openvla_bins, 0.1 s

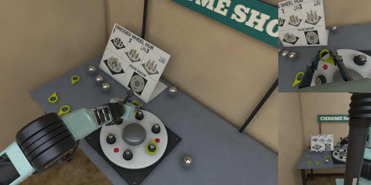R -26 56 1054, 32 -7 95, 89 37 -27, 44. Base. Camera 951, 6 -67 -74

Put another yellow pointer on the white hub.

143 135 119 128 135 135 64 128 128 128
